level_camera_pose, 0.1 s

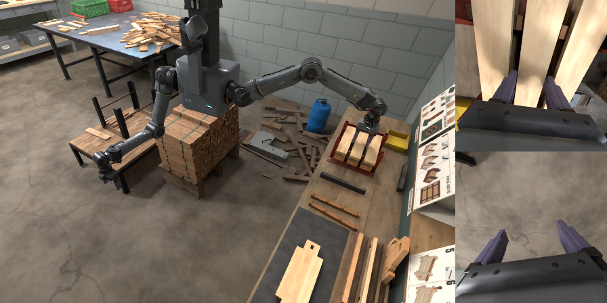R -666 1142 978, 0 100 0, 89 0 -45, 94. L 708 808 1000, 0 100 0, -84 0 54, 54. Base. Camera 1746, 1 66 75, 100 -2 0
R334786494500600500589500455094 L677702500500600500416500554054 B500500500

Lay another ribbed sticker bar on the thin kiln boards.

L676695499500600500414500551054
